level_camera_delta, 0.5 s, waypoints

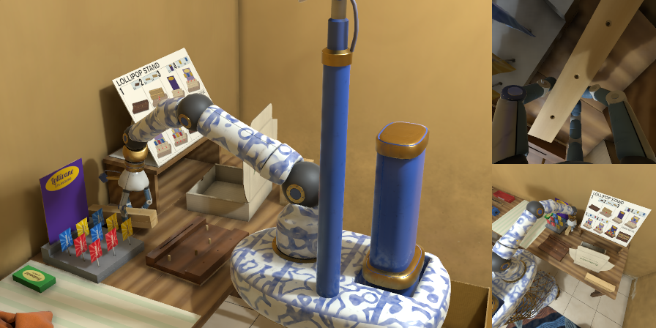R -357 980 1728, -12 99 -3, 36 7 93, 33, tips 0 -39 147, 11 12 144, -14 12 143. Base. Camera 1038, 0 43 90, 100 0 0

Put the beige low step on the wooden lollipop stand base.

R507498502501500501485t500513497i497489497m501493499 B500500500
